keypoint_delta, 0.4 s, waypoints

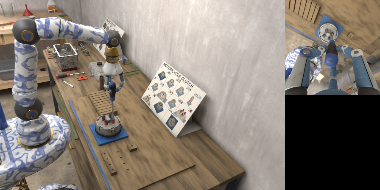R -101 613 957, 1 100 -1, 50 -1 -87, 26, tips 0 -22 147, 17 9 146, -17 13 146. Base. Camera 919, 4 56 83, 100 -7 0

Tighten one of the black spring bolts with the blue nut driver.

R499500500513499489488499509t501515493i475499488m512476488 B501500500
